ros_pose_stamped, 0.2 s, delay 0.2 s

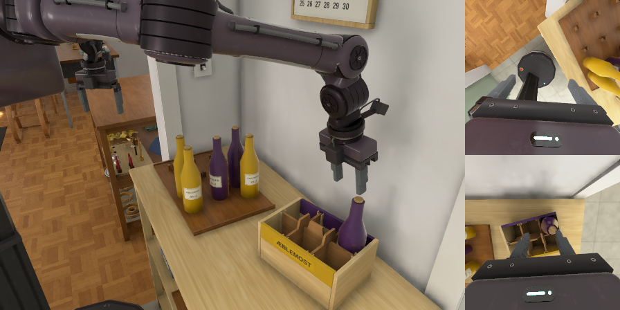R 452 -655 263, 23 -8 -97, -30 -96 0, 53. L 304 108 304, 0 0 -100, 49 -87 0, 110. Base. Camera -167 -887 660, 65 60 -47, 67 -74 -3
right_pose: {position: {x: 0.4525, y: -0.6546, z: 0.2630}, orientation: {x: 0.981, y: -0.148, z: 0.122, w: 0.021}}
right_gripper: {position: 0.0532}
left_pose: {position: {x: 0.3043, y: 0.1078, z: 0.3036}, orientation: {x: -0.967, y: -0.256, z: 0.002, w: 0.001}}
left_gripper: {position: 0.1100}
base: {forward: 0.0000, left: 0.0000, turn_left: 0.000}

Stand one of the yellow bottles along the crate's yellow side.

right_pose: {position: {x: 0.4397, y: -0.5552, z: 0.2642}, orientation: {x: 0.991, y: -0.048, z: 0.124, w: 0.010}}
left_pose: {position: {x: 0.3045, y: 0.1077, z: 0.3037}, orientation: {x: -0.967, y: -0.256, z: 0.002, w: 0.001}}
base: {forward: -0.0001, left: 0.0000, turn_left: 0.000}
